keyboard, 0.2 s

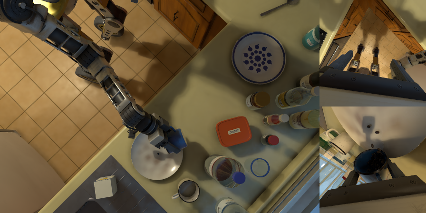R 56 977 -13, 66 63 -41, -16 65 74, 73. L -53 736 458, 0 100 0, -31 0 -95, 110. Camera 1046, 0 99 12, 100 0 0

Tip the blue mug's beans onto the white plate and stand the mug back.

R> a20 w5 i1 l2 x10
